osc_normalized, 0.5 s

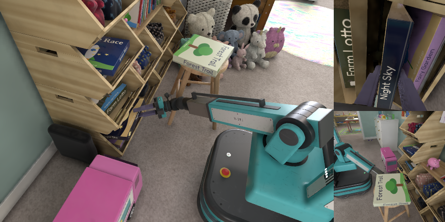R 745 -175 201, 86 45 -25, -26 -3 -97, 34. Camera 349 596 1157, 18 -66 -73, -94 -34 7

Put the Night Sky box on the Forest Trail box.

[-0.472, -0.029, 0.456, -0.047, 0.420, -0.001, 0.53]
